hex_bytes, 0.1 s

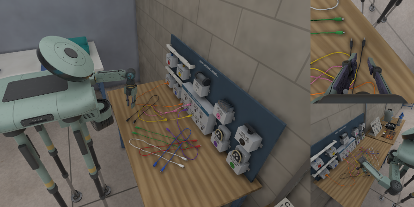R -187 949 1151, -7 99 -16, -93 0 38, 30. Base. Camera 1072, 0 63 77, 100 0 0

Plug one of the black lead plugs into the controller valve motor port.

800800800800800800C098097367FF
